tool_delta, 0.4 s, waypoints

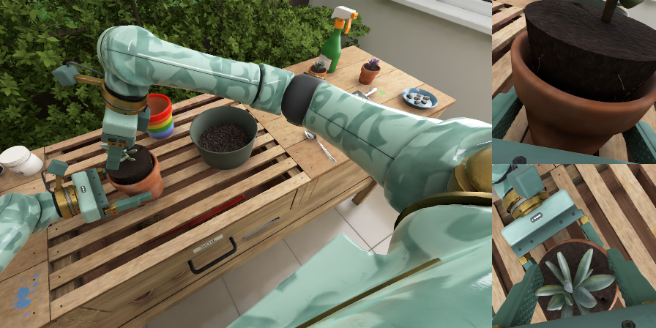R -269 343 301, -49 86 -12, -24 0 97, 67. L -262 452 293, 78 29 55, 57 1 -82, 93. Camera 499, 0 79 61, 100 0 0

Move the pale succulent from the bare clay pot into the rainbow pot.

R537508433499500502494 L501500500500500500494
